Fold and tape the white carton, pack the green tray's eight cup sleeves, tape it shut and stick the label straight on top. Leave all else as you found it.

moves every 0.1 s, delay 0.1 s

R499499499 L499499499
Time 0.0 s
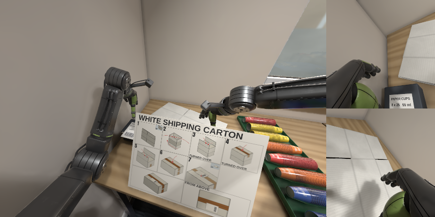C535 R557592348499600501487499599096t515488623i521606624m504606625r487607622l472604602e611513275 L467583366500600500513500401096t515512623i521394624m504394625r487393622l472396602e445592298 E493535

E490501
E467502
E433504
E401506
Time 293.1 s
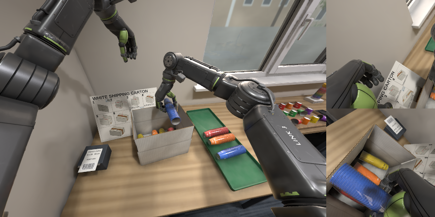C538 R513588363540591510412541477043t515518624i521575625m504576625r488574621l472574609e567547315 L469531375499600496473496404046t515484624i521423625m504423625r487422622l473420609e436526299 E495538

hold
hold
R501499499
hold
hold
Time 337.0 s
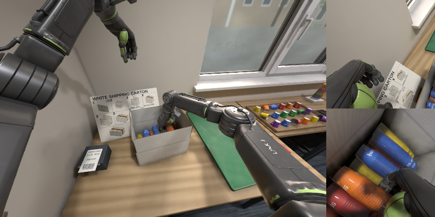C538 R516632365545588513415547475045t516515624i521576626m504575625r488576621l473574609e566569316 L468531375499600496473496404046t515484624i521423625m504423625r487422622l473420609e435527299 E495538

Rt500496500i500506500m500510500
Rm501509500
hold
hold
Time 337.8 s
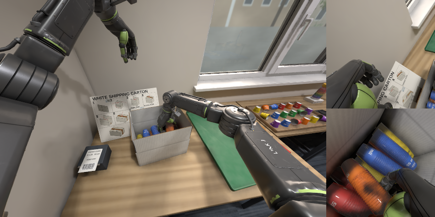C538 R516630364545589513415547475061t515510624i521584626m504587625r488584621l473586609e567568316 L470533375499600497470497405053t515487624i521419625m504419625r487418622l473416610e434529299 E495538

R501462500m500496500 L508512497502509501500m500478500r500482500
R500454499 L508513497502510500500t500512498l500490496
R500451498e497474501 L508513497501511500500r500494500l499495497e498508503
R500450499e495473500 L507514497501512500500i500499500e497514503
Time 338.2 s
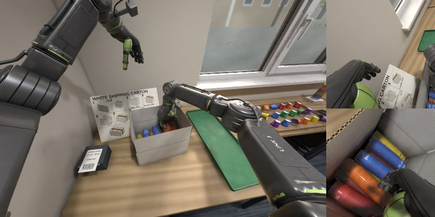C538 R516613364544589514415546475059t515510624i521584626m504584625r488584621l473586609e568558316 L473539375498600499456498410096t515511623i521395624m504394625r487397622l473397603e431534300 E495538

R502451499499502501500t500499500i500501500m500501500r500501500l500501500e496477499 L507514496502513500500
R507455499498511505500e506481498 L506515496501513499500
R514461498497520509500 L506515496501513499500
R518464497496524511500 L506514496501513499500
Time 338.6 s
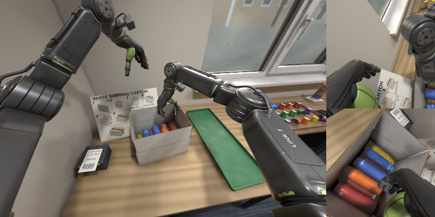C538 R517595364542590509412543480060t515510624i521584626m504584625r488584621l473587609e569551316 L476545374498600501441500419096t515512623i521394624m504394625r488393622l473399604e430539302 E495538

R520467497496526511500 L506514495501513499500
R520471498496526511500 L505515495501514498500
R520475498496525512500 L504515495501514498500
R520478498496526512500e532498488 L503515495501513498500
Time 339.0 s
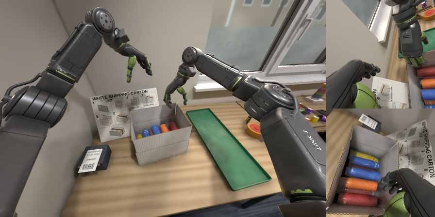C538 R524581363526596491405527514060t515509624i521585626m504585625r488584621l473587609e582548313 L478552373500600503426502433096t515512623i521394624m504394625r488393622l473399604e427546303 E495538

R521482498496526511500e531498487 L503515494501513497500
R523485499496526511500 L502514494500513497500
R523489500496526511500 L502514495500512497500
R524493501495526511500 L502514495501511497500
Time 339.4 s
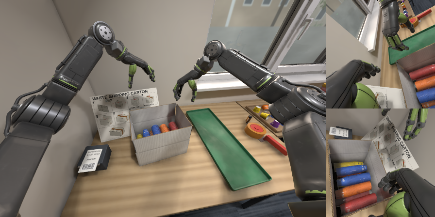C538 R534573362498598478416510554060t515509624i521585626m504585625r488584621l473587609e600549304 L479559371505600504413506452096t515512623i521394624m504394625r488393622l473399604e426553303 E495538

R525496501495526511500 L501513494501511496500
R526499502496525510500 L501512494501511496500
R527502503496525510500 L501512495500510497500
R527505503497525510500e526506476 L501511495500509497500
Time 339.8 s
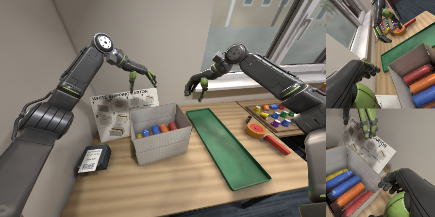C538 R544572364473594477442503581060t515509624i521585626m504585625r488584621l473587609e613553295 L481565369511599504406511467096t515512623i521394624m504394625r488393622l473399604e425559303 E495538

R527508503497524509500 L500511495501508497500
R526509503497522508500 L500510495501508497500
R524510503497521507500 L500509496500507497500
R521509503498518506500 L500507496500506497500
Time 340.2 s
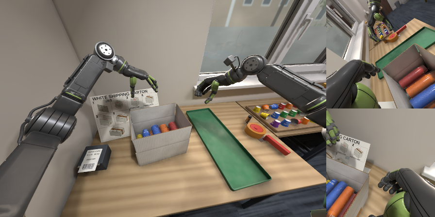C538 R556575366454588486474502597060t515509624i521585626m504585625r488584621l473587609e622555285 L481570368515599503403516479096t515512623i521394624m504394625r488393622l473399604e425563304 E495538

R518509502499516505500 L499507496501506497500
R515507500499514504500 L499507496501505497500
R511506498499511503500 L500505497500505497500
R506503498500506502500 L499503498
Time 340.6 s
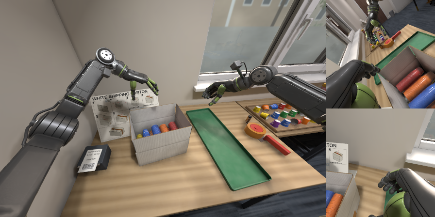C538 R563579367446584495495503600060t515509624i521585626m504585625r488584621l473587609e626557280 L482573367519598503403520487096t515512623i521394624m504394625r488393622l473399604e425565303 E495538

L499500498
L499499498
hold
hold
hold
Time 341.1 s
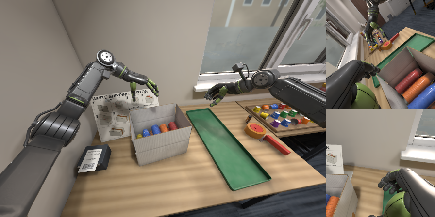C538 R565580367444583498500503600060t515509624i521585626m504585625r488584621l473587609e627558278 L482574366521598502403521490096t515512623i521394624m504394625r488393622l473399604e426566303 E495538

R498499499 L500499499
hold
R498498499
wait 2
R499499498
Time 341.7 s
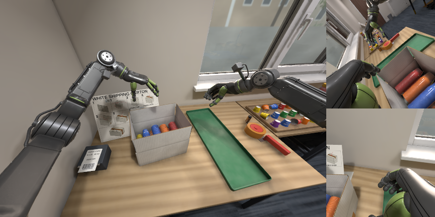C538 R564580368444583498500503600060t515509624i521585626m504585625r488584621l473587609e627558279 L482574367521598502403521489096t515512623i521394624m504394625r488393622l473399604e426566303 E495538

B499497505
B496490519
B491480537
L502498497 B488472551
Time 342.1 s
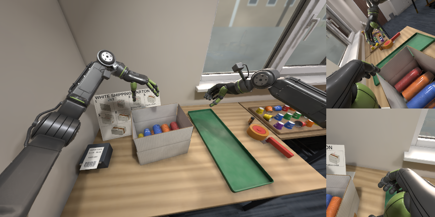C538 R565580367444583498500503600060t515509624i521585626m504585625r488584621l473587609e629557277 L483575366521598502403521489096t515512623i521394624m504394625r488393622l473399604e428566303 E495538

B487468557
B487469556
B489474547
B493483532
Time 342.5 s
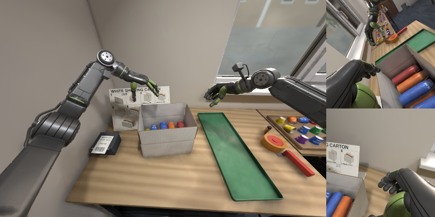C538 R564580368444583498500502600060t515509624i521585626m504585625r488584621l473587609e626558277 L482574367521598502403521490096t515512623i521394624m504394625r488393622l473399604e425566306 E495538

B498493514
hold
hold
hold
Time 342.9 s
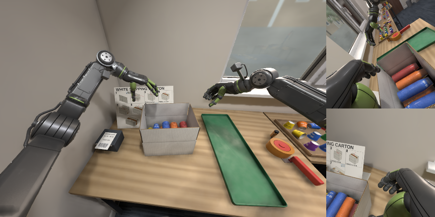C538 R564580368444583498500503600060t515509624i521585626m504585625r488584621l473587609e627557279 L482575367521598502403521489096t515512623i521394624m504394625r488393622l473399604e426566303 E495538

hold
hold
hold
hold
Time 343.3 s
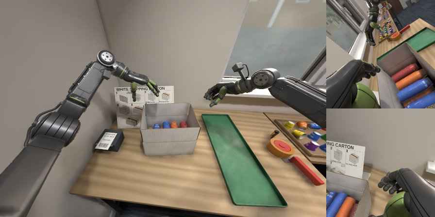C538 R564580367444583498500503600060t515509624i521585626m504585625r488584621l473587609e627558278 L482574367521598502403521490096t515512623i521394624m504394625r488393622l473399604e426566304 E495538

hold
hold
R499509498 L499509498
R499519498 L499519497
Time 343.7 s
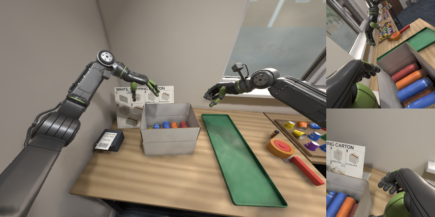C538 R564580367444583498500503600060t515509624i521585626m504585625r488584621l473587609e627558278 L482575367521598502403521490096t515512623i521394624m504394625r488393622l473399604e426566303 E495538

R499524498 L498524498
R499522499 L498523499
R499520499 L498521498
R498517498 L498518498
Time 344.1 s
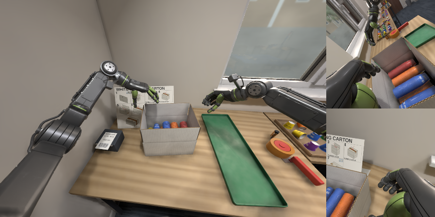C538 R564592367444583498500503600060t515509624i521585626m504585625r488584621l473587609e628561277 L482587366521598502403521489096t515512623i521394624m504394625r488393622l473399604e424574302 E495538

R498510498 L499510498
hold
hold
hold
R497512499499502501500 L496513498498502499500
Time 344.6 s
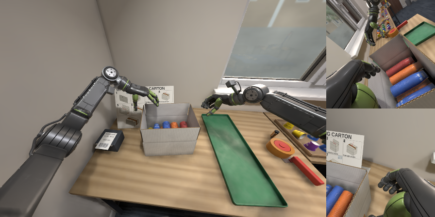C538 R564595367444583498500503600060t515509624i521585626m504585625r488584621l473587609e628562277 L482590366521598502403521490096t515512623i521394624m504394625r488393622l473399604e424576301 E495538

R493524500 L495526497496504498500
R484525501500499500500 L500529498499500499500
R476518500501497499500 L507522499503495501500
R472506498e491501514 L516510498503496502500
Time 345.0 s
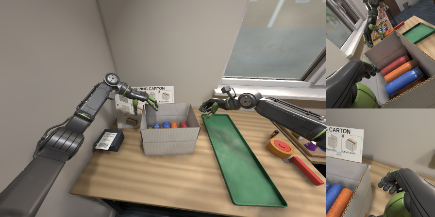C538 R559604368444582497500503600060t515509624i521585626m504585625r488584621l473587609e626565280 L482600366522598500403522490096t515512623i521394624m504394625r488393622l473399604e423582299 E495538

R470496497e491497514 L524498499
R471493497 L527495500501500500500
R472498497500500499500 L526499500
R469503497500499498500 L526504500
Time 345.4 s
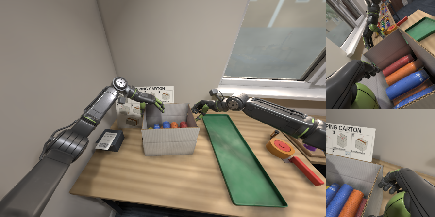C538 R548604367444583497500503600061t515509624i520585625m504585625r488584621l473587609e622565285 L492601366520598502403521488096t515515622i521394624m504394625r488393622l473399604e429582301 E495538

R468507497501499497500i501498500 L526508500t500495502
R471512497501499496500 L523512499500500500500t500492503
R475517497500499495500i502499500 L520515499500500501500t500489504
R482521497500499495500i502499500 L517516499500500502500t501488504
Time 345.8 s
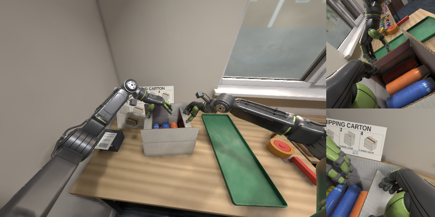C538 R536609367449586498499502600061t515509624i520585625m504585625r488584621l473587609e616567292 L502605367519598502403519488096t515519620i521394624m504394625r488393622l473399604e436583303 E495538

R488522497500500496500i502499500e491505509 L514515500500500502500t501488504e511499502
R497520497 L511513499500500502500t501488504
R506516498m499500501 L508513499500500503500t501489503
R511512499i499500500 L509516499499500505500t501490503
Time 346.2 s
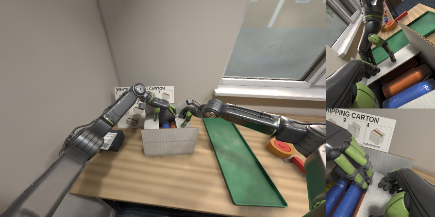C538 R533616367453588498499502600060t515509624i522584625m505585625r488584621l473587609e615568294 L507611367516599502402516488096t515514622i521394624m504394625r488393622l473399604e440583303 E495538

R512510499 L510518499499500508500
R510508499m499499500r498501501 L509519499499500509500
R507506499498500499500 L507519500499500508500
L503515500500500504500t501496501
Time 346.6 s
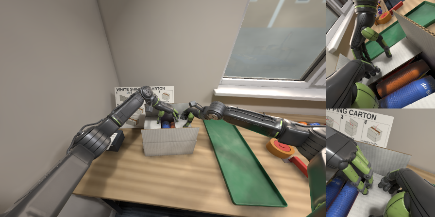C538 R536618367453588499499501600060t515509624i521584625m504584625r489584621l473587609e616569292 L511619368503600500401503488096t515509624i521394624m504394625r488393622l473399604e448581305 E495538

R502501498t500506500i500495500m500495500r498496501l500496500 L500511499500500501500t501497501
R501491492497500498500r498495500 L498507499t500498500
R500480487497499496500i500495500m501495500r499495500l500496500 Lt500499500
R498471483497499494500t500504500i500495500m501495500r500495500l500496500 Lt500499500
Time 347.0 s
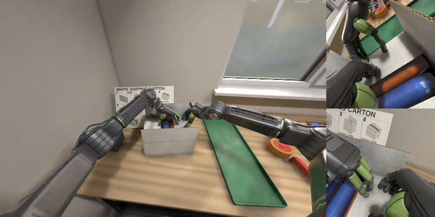C538 R537616365455589496498504600051t515514624i521580625m504580625r487581622l473583609e617567291 L512623368500600500401500488096t516509624i521394624m504394625r488393622l473398604e449582304 E495538

R495468480496498493500t500504500i500495500m500495500r500495500l500496500 Lt499500500
R492467478496497493500i500495500m500495500r500495500l500496500 Lm500499500
R488467477496497492500t500504500i500495500m500495500r500495500l500496500 Lt500501500
R485467476496496491500t500504500i500495500m500495500r500495500l500496500e490477510
